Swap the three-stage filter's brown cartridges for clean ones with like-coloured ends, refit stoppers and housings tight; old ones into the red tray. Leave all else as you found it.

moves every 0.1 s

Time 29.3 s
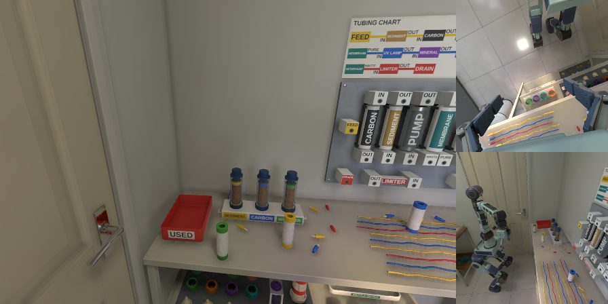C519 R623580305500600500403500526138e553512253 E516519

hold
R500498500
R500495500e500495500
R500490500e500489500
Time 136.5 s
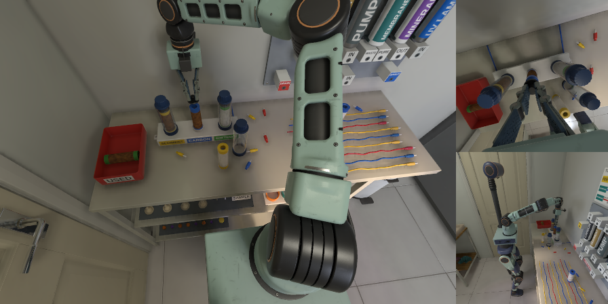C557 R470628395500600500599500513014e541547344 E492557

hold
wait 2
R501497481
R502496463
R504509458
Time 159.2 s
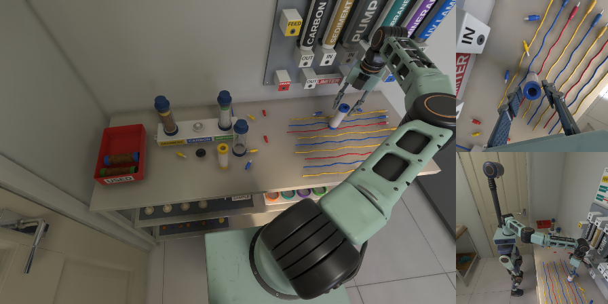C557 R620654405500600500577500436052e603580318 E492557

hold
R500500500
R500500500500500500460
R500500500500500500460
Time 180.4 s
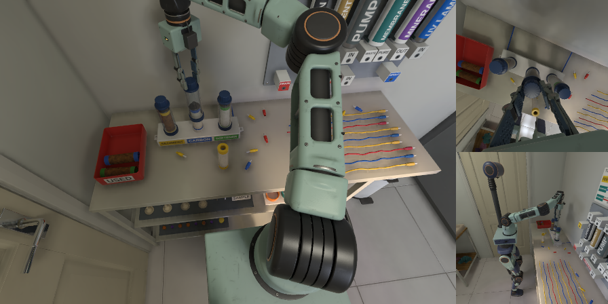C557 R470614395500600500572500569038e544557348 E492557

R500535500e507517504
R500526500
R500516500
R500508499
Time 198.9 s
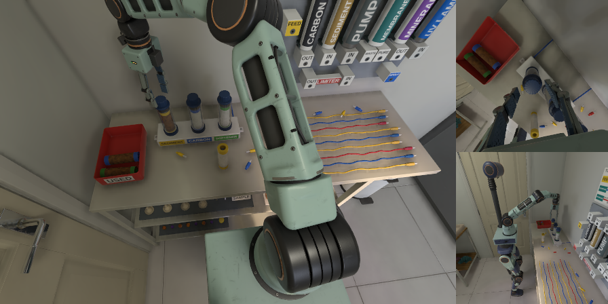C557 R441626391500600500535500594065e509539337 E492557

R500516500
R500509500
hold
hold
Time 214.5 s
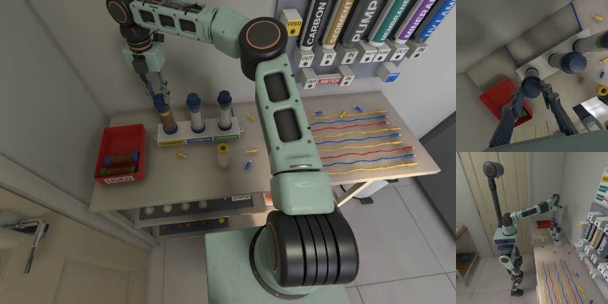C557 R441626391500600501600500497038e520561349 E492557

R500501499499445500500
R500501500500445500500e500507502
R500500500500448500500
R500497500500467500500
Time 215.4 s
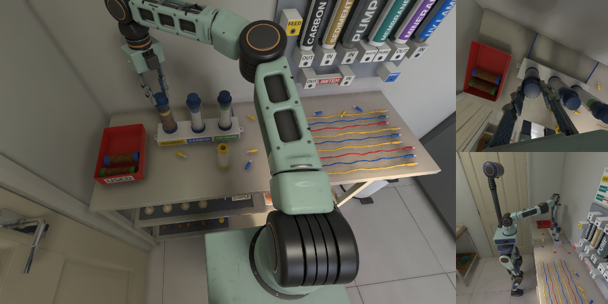C557 R441625391500600501571500571038e519562350 E492557

R500497500500502500500
R500485500500508500500
R500471500500515500500e496488496
R500458499500518500500e493482493
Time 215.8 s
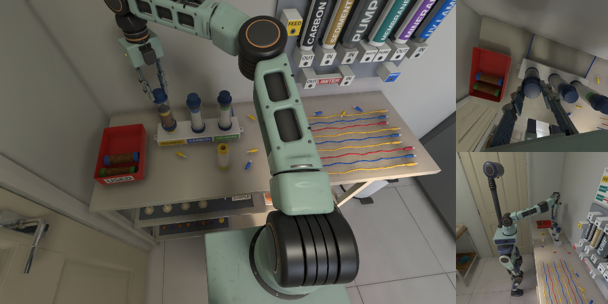C557 R441619391500600500579500562038e518560349 E492557

R500451499500517500500e490479491
R500448500500510500500e487478489
R501449498500504500500e487479488
R507456488500503500500e501477490
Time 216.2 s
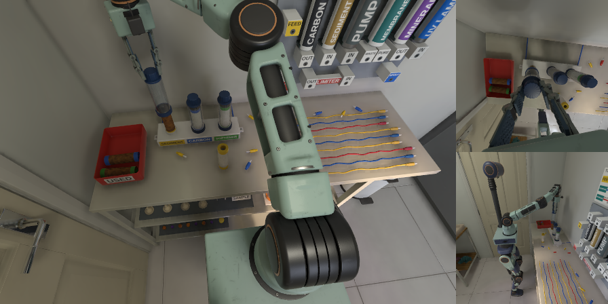C557 R441597390499600500588501548038e514550344 E492557

R515467478501505500500e521472491
R524484469500506500500e540473492
R530504465499507500500e549482495
R531522468499508500500e550493498
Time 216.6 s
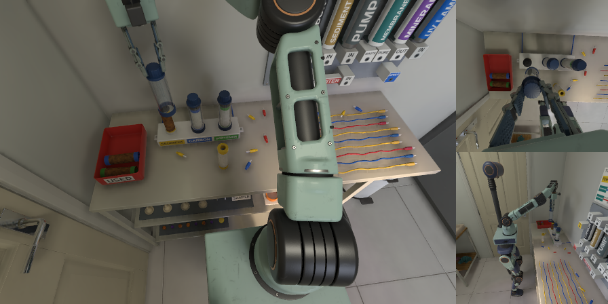C557 R449589380499600502591500541038e529540341 E492557

R530533473499508500500
R528540479498508500500
R526543483498508500500
R523545487499507500500e529512502
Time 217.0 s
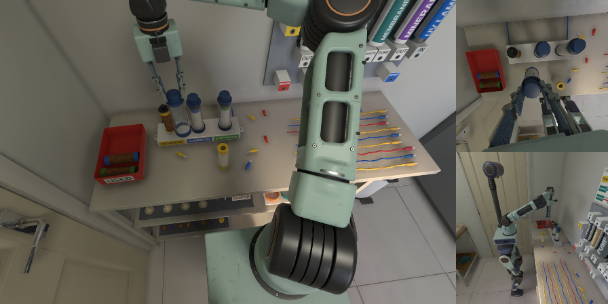C557 R463606368499600501596500528038e547540340 E492557

R521547489499507500500e524515503
R517548492499508500500e518515503
R513548494499508500500e512515504
R507544496500506500500e506515506
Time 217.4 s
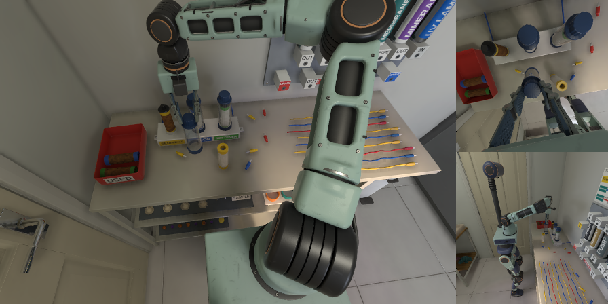C557 R470627365499600500599500517038e555547341 E492557

R504536498500505500500e502513506
R502525499e500510505
R501515499e499506503
R500507500e499503502
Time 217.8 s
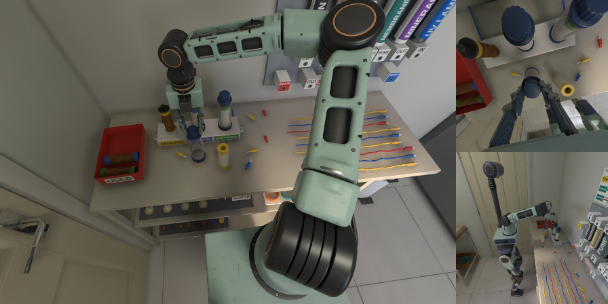C557 R471639364500600500599500513038e556551343 E492557

Re499501501
R500501500
hold
R500501500500500500517
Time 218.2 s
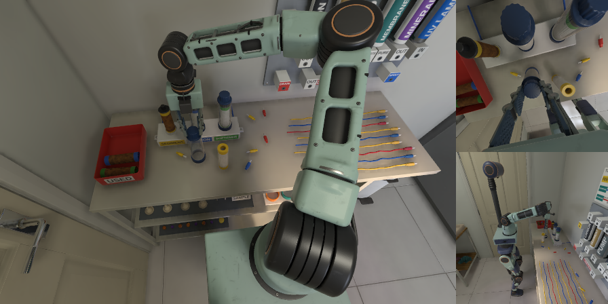C557 R471640364500600500599500513038e555552344 E492557

hold
hold
hold
R499497501
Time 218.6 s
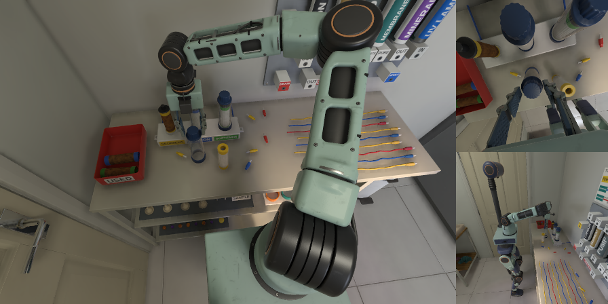C557 R471640364500600500599500513055e555552344 E492557

R494484506
R487471513500500500480
R475473521
R465484527e462506510
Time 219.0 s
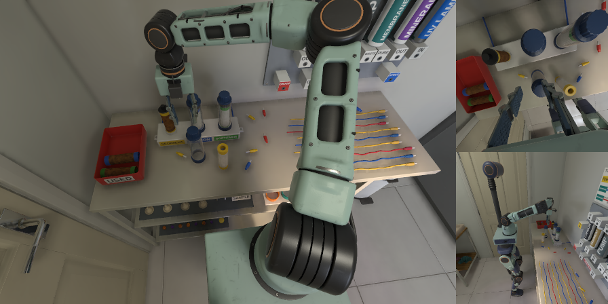C557 R463630371499600500599501513044e549549344 E492557

R459494529e455513512
R458499529e452514510
R460503532e452516507
R466510533e455519505
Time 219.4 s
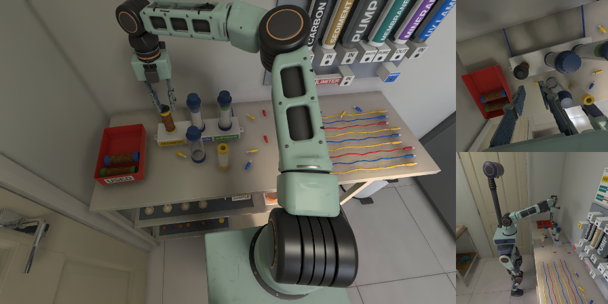C557 R446629384500600499599500513036e529555349 E492557

R478518526502500500500e469519504
R489523517
R496516509
hold
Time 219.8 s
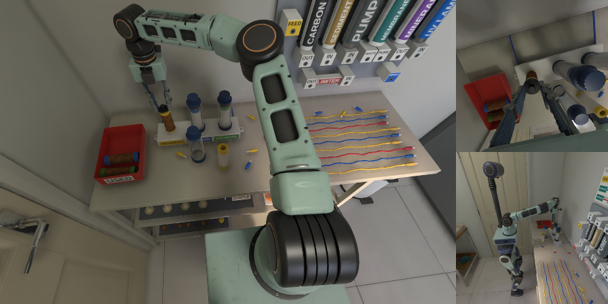C557 R441636391500600500599500513035e519562350 E492557

hold
hold
R500500501500500500490
hold
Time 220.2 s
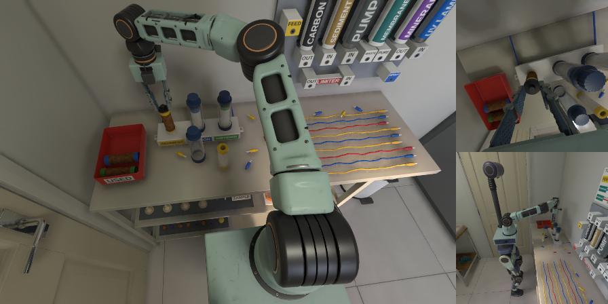C557 R441636391500600501599500513035e519562350 E492557

R500500500500500500465
hold
hold
hold
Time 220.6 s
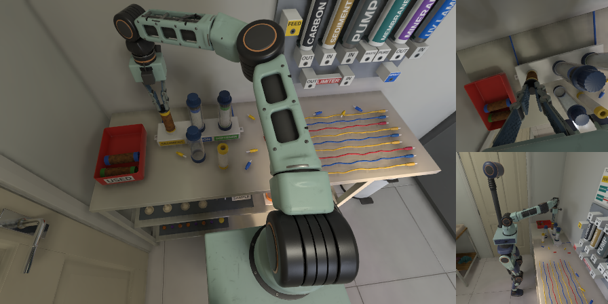C557 R441636391500600501599500513015e519562350 E492557

hold
hold
R500496500
R500491500
R500484500
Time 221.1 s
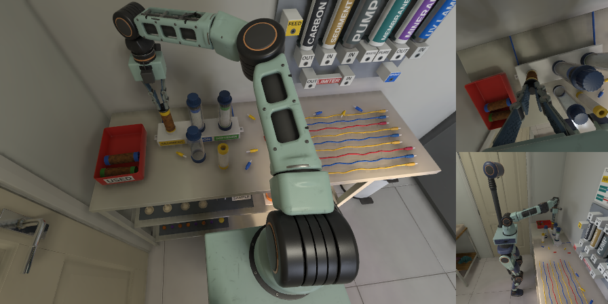C557 R441634391500600500599500513014e519561349 E492557

R500478500
R500482500
R500493500
hold
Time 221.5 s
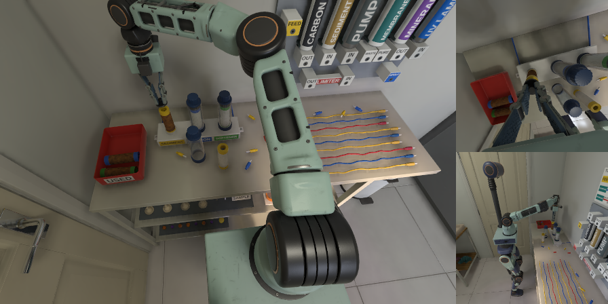C557 R441628391500600501599500513014e519558349 E492557

R500500500
hold
R498499490
R493496472e506494499
R491503461
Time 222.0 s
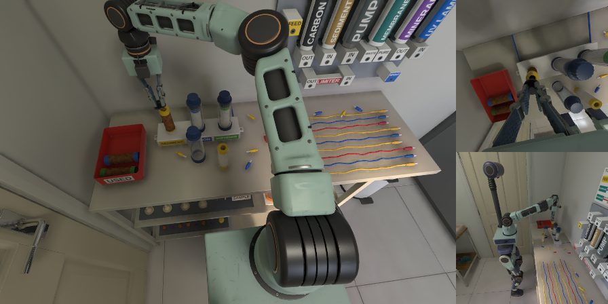C557 R440628385500600501599500513014e520557348 E492557

R493519462
R496534469
R498542475e503516506
R498545480
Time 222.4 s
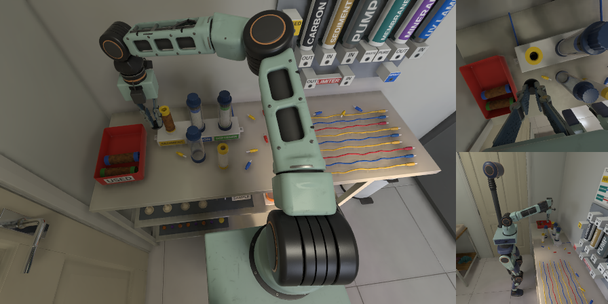C557 R437640371500600501599500513014e522559349 E492557

R497547484
R497548487
R498548490e495523505
R498543494e496525505
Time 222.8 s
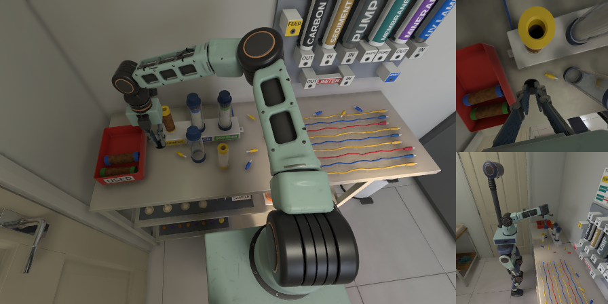C557 R436659366500600500599500513014e520568351 E492557

R499537497
R500528499
R500518499
R500509500
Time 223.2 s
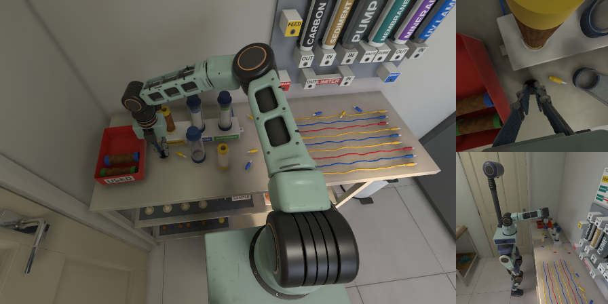C557 R436674365500600500599500513014e519575352 E492557

R500504500
hold
hold
R500502500500500500515
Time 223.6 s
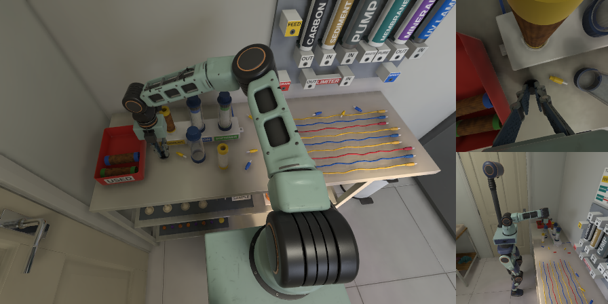C557 R436675365500600501599500513014e518575352 E492557

hold
hold
hold
hold
hold
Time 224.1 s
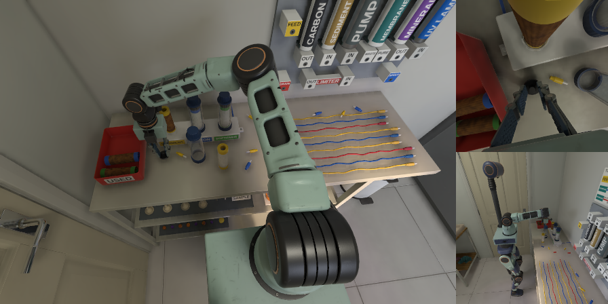C557 R436675365499600501599500513029e518575352 E492557

R501495501503501499536
R501485502507502498500
R500480502512503498500
R500484504515505497500e489477493
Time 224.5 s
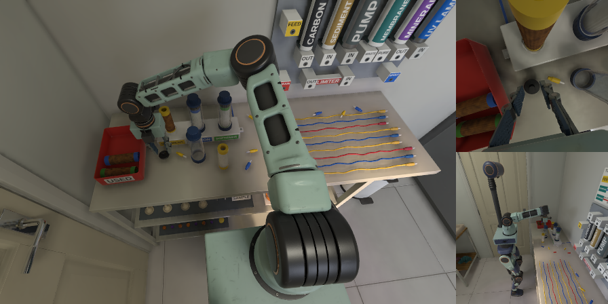C557 R436670365501599511599497510047e517569351 E492557

R501489505516506496500e486483493
R501490507517505497500
R501490508518505498500
R502491508518505498500
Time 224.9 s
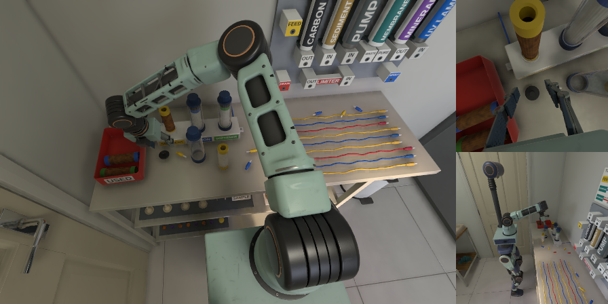C557 R436666368506595532600493501065e510561348 E492557

R502492508517505497500
R502492508517505498500
R502492509517504499500e481497492
R502492510518504499500e480501492
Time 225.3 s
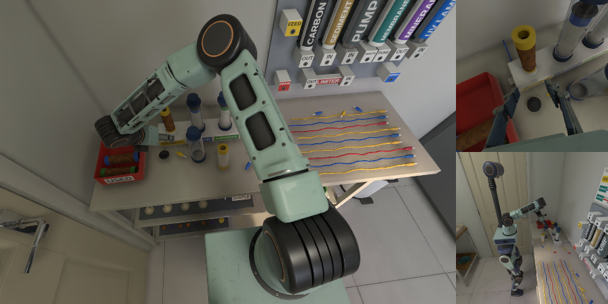C557 R437661372512581557599491491065e502557344 E492557

R502493510518504499500e478503492
R501493510518504499500e478505492
R502494510518504499500
R502494510518503500500
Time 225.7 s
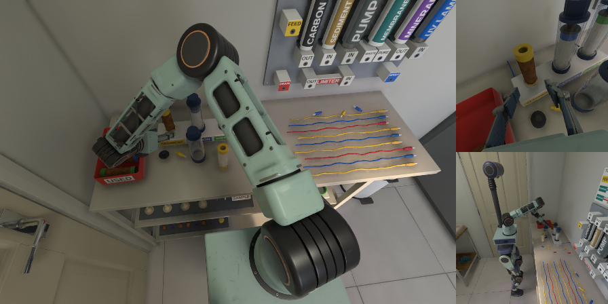C557 R438658376517563576598494482065e492559340 E492557

R501494511518503500500
R503495512517503500500
R504497518513502500500e490513498
R506499527e504507505
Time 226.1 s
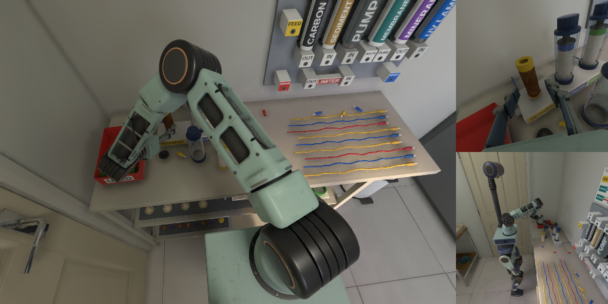C557 R439656382520543588598500478065e485564337 E492557

R507500526501500500500
R504500513
hold
R499500499
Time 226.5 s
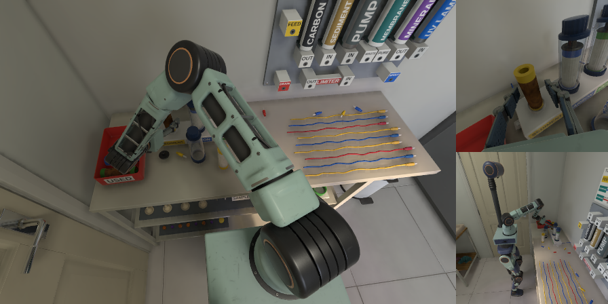C557 R441656389520542588598500478065e487564339 E492557

hold
R499500501500500500484
R498500501
R498500501500500500460
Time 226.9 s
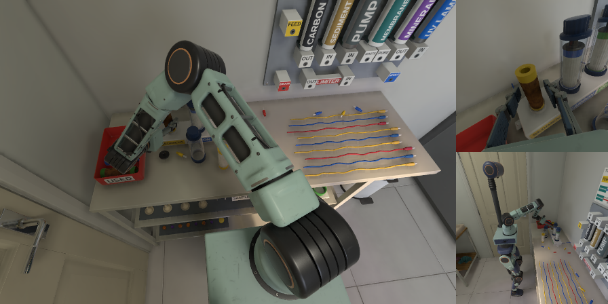C557 R440656389520542589598500478059e487564339 E492557

R499500500500500500460
R500500500500500500460
R499500500500500500462
hold
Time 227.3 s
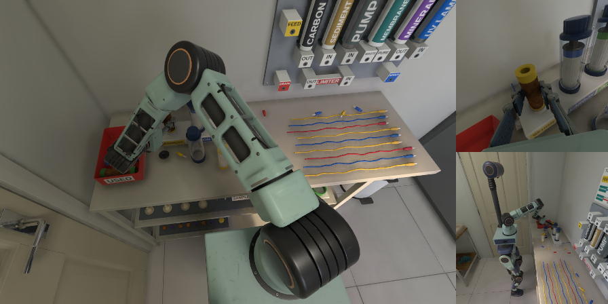C557 R440656389520542588597500478037e486565339 E492557

hold
R499499500
R499496499
R499491499
R499485499
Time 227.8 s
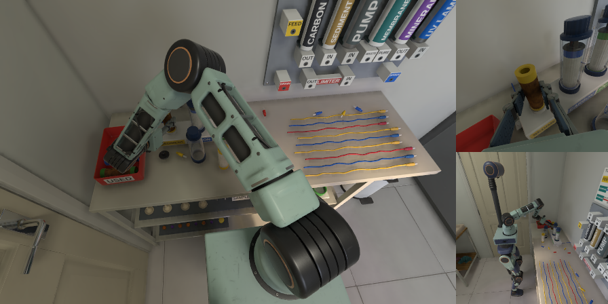C557 R440656389520542588597500478037e487564338 E492557

R499478499
R499473499
R499477499e506488499
R499483497
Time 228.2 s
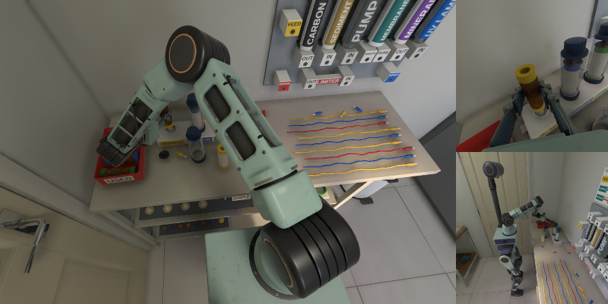C557 R440646389520542588597500478037e489558338 E492557

R501500498500500500500
R501504500
hold
R497500500498501504500
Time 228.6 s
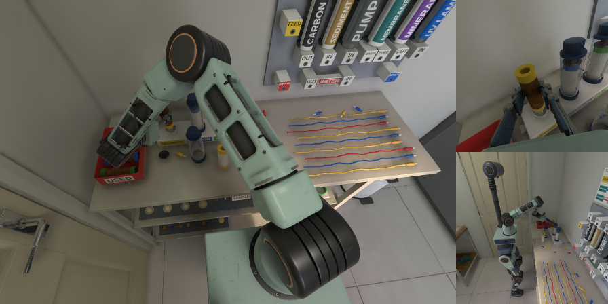C557 R440647389520542589597500478037e489557338 E492557

R492497500495502510500
R488495499493504515500
R486496498493504516500
R486498498493505516500e514498506
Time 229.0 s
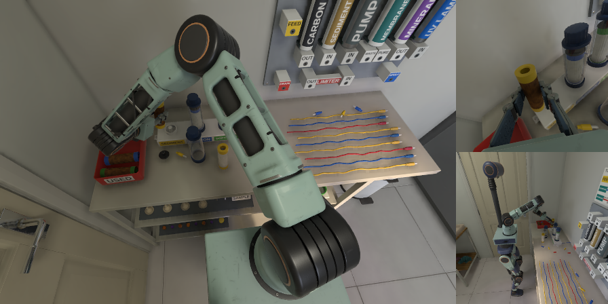C557 R434645388514554583594519471037e493554339 E492557

R486500498492505516500
R486501498492505516500
R485500498492506516500
R485501497492506515500
